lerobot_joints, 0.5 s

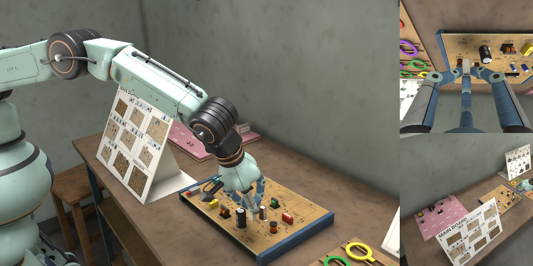R joints 57 69 46 27 54 -134, 447 -580 117, 35 2 -94, 43 89 18, 8, tips 0 -14 147, 13 7 147, -6 3 143. Torso joints 311. Base. Camera 5 -1162 626, 44 80 -40, 85 -52 -9
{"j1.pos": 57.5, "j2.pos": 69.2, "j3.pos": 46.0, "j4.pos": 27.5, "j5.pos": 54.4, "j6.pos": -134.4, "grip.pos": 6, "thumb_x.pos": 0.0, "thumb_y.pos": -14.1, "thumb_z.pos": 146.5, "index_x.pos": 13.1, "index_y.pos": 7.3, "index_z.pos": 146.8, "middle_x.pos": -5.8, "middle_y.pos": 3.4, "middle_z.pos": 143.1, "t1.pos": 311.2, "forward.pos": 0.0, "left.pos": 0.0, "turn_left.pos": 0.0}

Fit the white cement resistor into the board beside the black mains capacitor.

{"j1.pos": 58.0, "j2.pos": 74.3, "j3.pos": 41.2, "j4.pos": 27.7, "j5.pos": 53.9, "j6.pos": -135.2, "grip.pos": 0, "thumb_x.pos": 0.0, "thumb_y.pos": -6.7, "thumb_z.pos": 143.3, "index_x.pos": 6.7, "index_y.pos": -2.2, "index_z.pos": 141.9, "middle_x.pos": -4.8, "middle_y.pos": 1.4, "middle_z.pos": 142.1, "t1.pos": 311.3, "forward.pos": 0.0, "left.pos": -0.1, "turn_left.pos": 0.0}
